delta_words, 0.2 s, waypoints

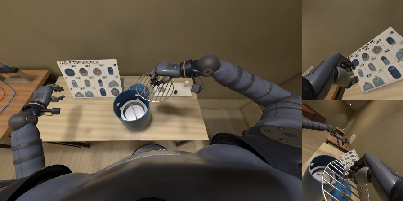R 14 367 303, -44 90 8, -86 -44 26, 0, tips 15 43 123, 21 52 125, 4 47 124, -12 46 121, -27 49 110. L -511 477 322, -10 82 57, 14 58 -81, 23, tips 15 -28 124, 21 -66 126, 4 -66 125, -12 -67 121, -27 -68 109. Base. Head -10 60. Camera 738, 0 87 50, 100 0 0

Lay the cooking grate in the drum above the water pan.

R left 47 up 38 near 23 ccw 9t501514495i499490496m500498499r501499500l500500500 L right 0 tipaway 0 open 1t500500500i500500500m500501500r500501500l500500500 B500500500 E501499
